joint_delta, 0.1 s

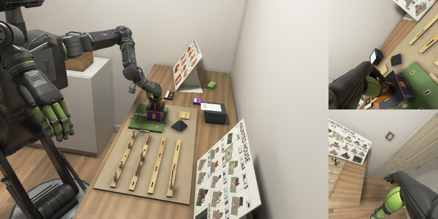R joints 101 46 -65 95 -107 97 -136, 534 -227 428, 0 0 -100, 100 0 0, 96, tips 15 -12 123, 21 106 124, 4 106 125, -13 107 122, -28 104 102. L joints 105 86 -128 128 31 -79 80, 376 453 131, -8 30 -95, -87 -48 -8, 0, tips 15 -39 124, 16 -54 126, 6 -44 68, -10 -41 61, -21 -40 55. Torso joints 453. Base. Camera 1039 -524 806, -45 73 -52, 83 56 7

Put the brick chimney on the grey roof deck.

L495496498498496503506500t501495499i500505498m500500500r500500500l500500500 B500500500
